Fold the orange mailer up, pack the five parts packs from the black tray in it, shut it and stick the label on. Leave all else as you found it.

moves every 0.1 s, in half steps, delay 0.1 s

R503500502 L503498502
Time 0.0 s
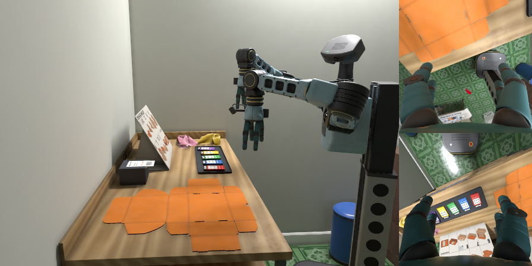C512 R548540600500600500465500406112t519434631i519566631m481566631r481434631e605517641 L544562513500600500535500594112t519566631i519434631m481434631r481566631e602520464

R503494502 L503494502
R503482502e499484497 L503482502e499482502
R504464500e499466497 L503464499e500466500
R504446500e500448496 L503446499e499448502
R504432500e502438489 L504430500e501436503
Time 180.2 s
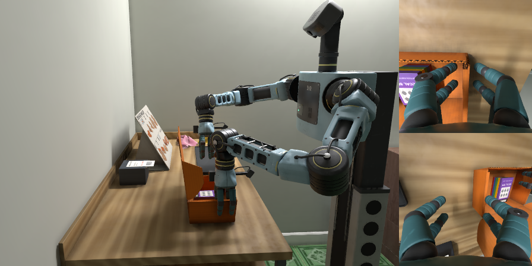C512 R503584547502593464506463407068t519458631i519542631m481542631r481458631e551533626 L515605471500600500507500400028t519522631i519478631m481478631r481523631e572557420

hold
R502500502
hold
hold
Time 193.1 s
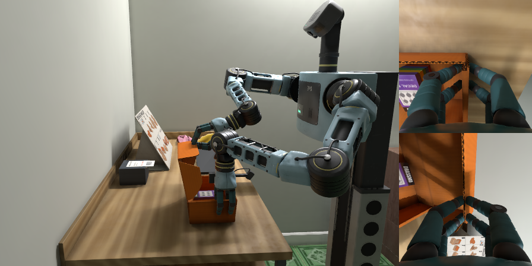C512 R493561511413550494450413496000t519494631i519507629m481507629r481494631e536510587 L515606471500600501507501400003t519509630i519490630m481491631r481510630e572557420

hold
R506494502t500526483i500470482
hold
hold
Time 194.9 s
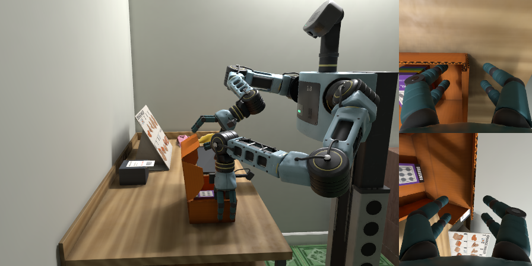C512 R497557511417556494444417496060t519462631i519539631m481539631r481462631e536508588 L515607471500600500507500400061t519538631i519462631m481462631r481538631e572557420

R506498504
R524486505500498500500
R541472511498496498500 L502492502
R542470525494484494500 L502462502
R529478542491472491500e518486593 L502426500500498500500
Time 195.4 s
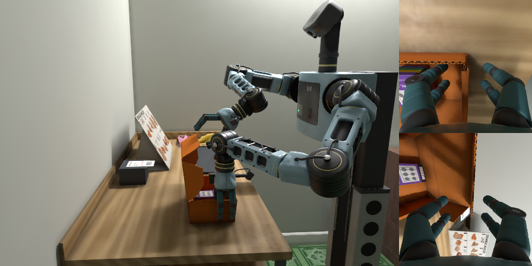C512 R501555511418556492444417495060t519462631i519539631m481539631r481462631e536507589 L515606471500600500507500400061t519538631i519462631m481462631r481538631e572557420

R513490555487462487500 L500398492506496498500
R502500562485458485500 L497392484514492495500e489456481
R496504562485454485500 L492406470525488490500e500450468
R492506561485454485500 L489426459535484486500e510456465
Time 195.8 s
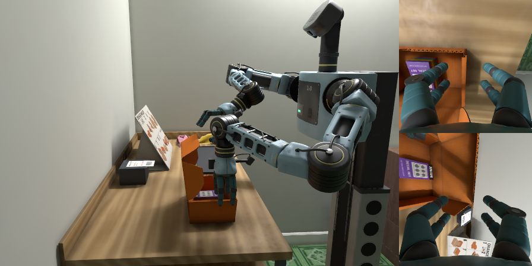C512 R503554519425560474440421490060t519462631i519539631m481539631r481462631e540506605 L514592469501600504509504401061t519538631i519462631m481462631r481538631e571553419

R492506559485454485500 L487444451541482483500
R490506559483454485500 L487452447545480483500
R489506555483454485500 L485456449545480483500
R485508551483454485500 L485458451545480485500
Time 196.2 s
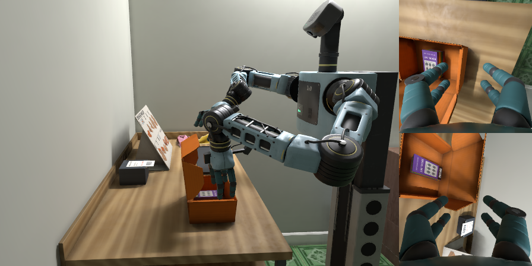C512 R502555527439563452437425480060t519462631i519539631m481539631r481462631e550509625 L512583463508596526520524405060t519538631i519462631m481462631r481538631e573547413

R481508541483454485500 L481460455545482485500
R474510532483454485500 L476462461545482485500
R465510522481454485500 L468464472545482483500
R461512512481456487500 L459464485545480483500
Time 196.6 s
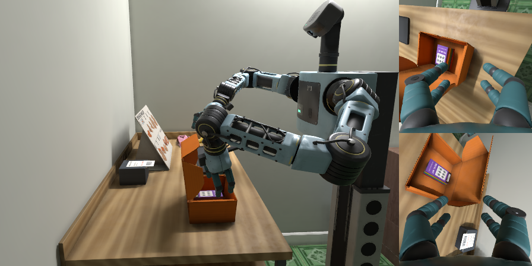C512 R500557533459563435437428470060t519462631i519539631m481539631r481462631e559510635 L509577456512586549532544416060t519538631i519462631m481462631r481538631e575546412

R458512505481456487500 L448466501545480483500
R458516499481454487500e462558468 L441468514545480485500
R459516492481452485500 L435468522545480485500
R459516489481452485500 L432468528545480485500
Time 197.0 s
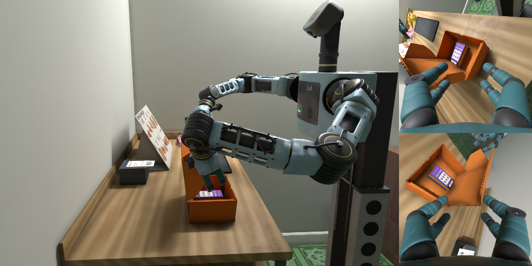C512 R493560534480559422439430462060t519462631i519539631m481539631r481462631e556517634 L501571456513570570545559432060t519538631i519462631m481462631r481538631e570547416

R459516487481454485500 L432468530545480485500
R457518487481454487500 L434470530543482485500
R457518487481454487500 L451476523531486490500
R461518486483458487500
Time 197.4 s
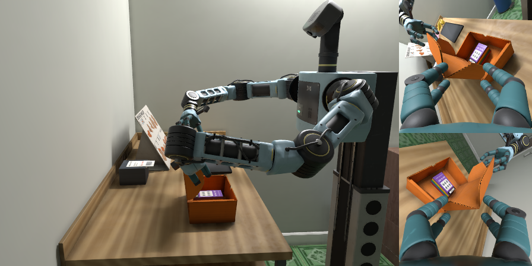C512 R486562532506552415444431454060t519462631i519539631m481539631r481462631e548525623 L490566461511550586556568453060t519538631i519462631m481462631r481538631e561547424

R473514490487470491500
R490508493494482494500
hold
hold
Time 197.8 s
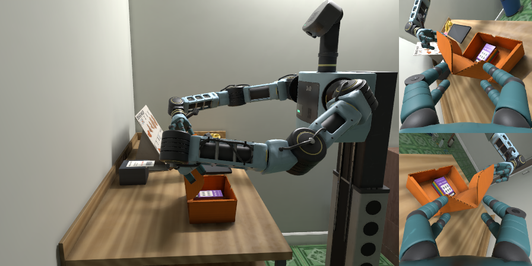C512 R482564530523546414449431450060t519462631i519539631m481539631r481462631e540530608 L487565462509546588558570458060t519538631i519462631m481462631r481538631e558546427

hold
hold
R514506469500502504500e500522492 L508504536500500502500
R526512442499502508500e504530494 L516512565500500506500
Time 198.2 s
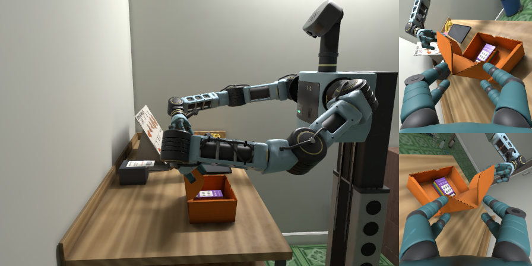C512 R482564530523546414449431449060t519462631i519539631m481539631r481462631e540530607 L487565462509546588558570458060t519538631i519462631m481462631r481538631e558546427

R542526437499502516500 L529526572499500514500
R549534457497500524500 L542536556499500522500
R559536480496500534500 L554536533498500534500
R566532496497500542500 L565532518497500544500
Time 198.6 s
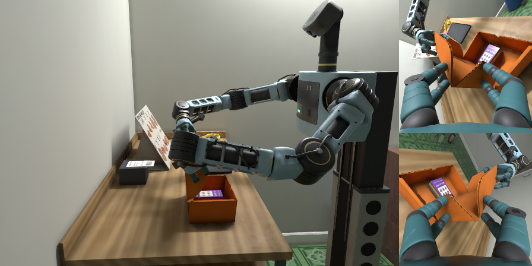C512 R487568521519547414455426450061t519462631i519539631m481539631r481462631e542535609 L491569472506547588553574457061t519538631i519461631m481462631r481538631e563552425

R572530504495500548500i500499500 L573530512497500550500
R579534507495500552500 L579534509495500552500e613528447
R581544507495500552500i500498500 L583544509495502552500i500502500
R583554507495498550500e556520563 L583554509495502550500
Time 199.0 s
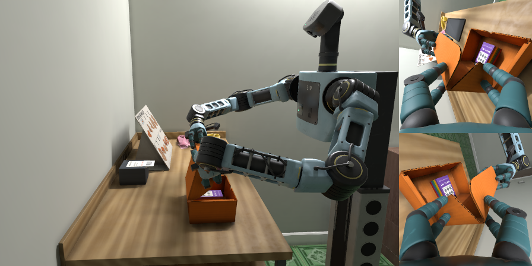C512 R498574521506549413475416451062t519462631i519540631m481539631r481462631e549538621 L501574473493549587532584456062t519539631i519460631m481461631r481538631e578559418

R579562507497498542500i500497500 L579564509497502542500t500499500
R570562506496498532500m500499500 L571566508498502532500i500502500
R550548505 L550550505499502520500m500502500
R528528502
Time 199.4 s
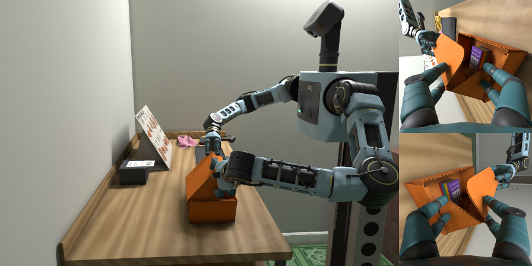C512 R509583522495547412495412453060t519461631i519538631m481539631r481462631e557542629 L512583474482547586513588454060t519538631i519462631m481460631r481538631e596561412

R512512501500500504500m500498500 Li500502501
Ri500501500 L506504502m500503500
hold
Li500501500
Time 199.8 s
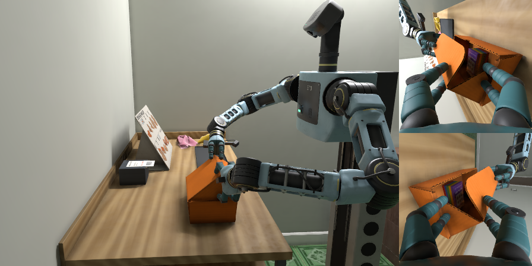C512 R511585522494547412497412453060t519462631i519538631m481539631r481462631e559543631 L515586474481547587510589454059t519538631i519463632m481461631r481538631e600561412

R502500500500498500500 Lm500503500
R504500502508492500500
R508502502514484499500 L508498502498496500500i500500499
R510504501522480499500 L536496500500484494500m500503500
R510508501526478500500 L570494504499470490500i500499500m500503500
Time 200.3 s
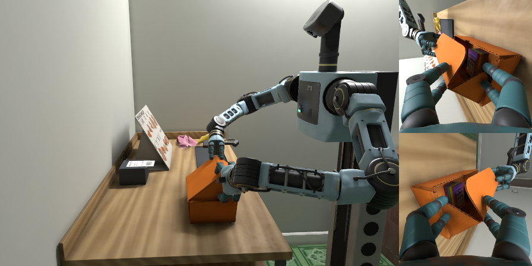C512 R511586522497549413498413451060t519462631i519538631m481538631r481462631e558542630 L515586474481547586510588454059t519538631i519463631m481461631r481538631e601561412

R508514498526484500500 L597498516499460486500i500499500m500502500
R508518496526490502500 L606508535499456484500m500501500
R504516496m500498500 L598524560497456482500
R500510498512498501500i500499500 L581538577499460484500
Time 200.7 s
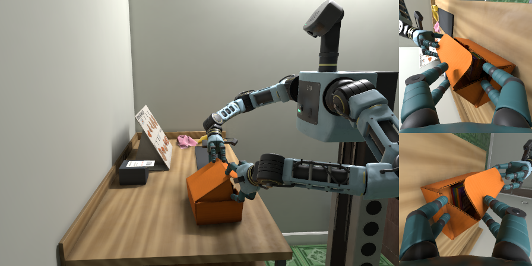C512 R513588522505560420504420440061t519462631i519539631m481538631r481462631e554540627 L526586476469549581524587457059t519538631i519462631m481463631r481538631e616555408

Rm500499500 L545548579499472488500
Rt500496500m500501500 L508558568m500501500r500505500
R500504500 L477560546502492496500r500513501
R500504498502500500500t500495501 L459560525r500522503
